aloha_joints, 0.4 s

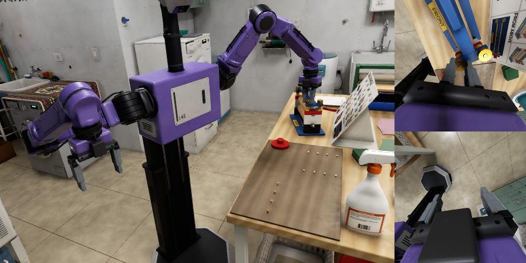R joints 114 118 96 132 -5 -163 90, 258 -460 270, 0 0 -100, 0 -100 0, 94. L joints 150 12 -57 106 41 -59 -146, 320 589 190, 0 0 -100, 100 2 0, 24. Torso joints 803. Base. Camera 908 -674 661, -68 60 -42, 69 72 -9
[2.612, 0.203, -0.997, 1.847, 0.716, -1.025, -2.540, 0.26, 1.993, 2.056, 1.679, 2.310, -0.092, -2.852, 1.578, 1.00, 0.803, 0.000, 0.000, 0.000]

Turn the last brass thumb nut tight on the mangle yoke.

[2.616, 0.203, -0.995, 1.851, 0.710, -1.023, -2.556, 0.42, 1.994, 2.057, 1.678, 2.309, -0.092, -2.853, 1.577, 1.00, 0.803, 0.000, 0.000, 0.000]
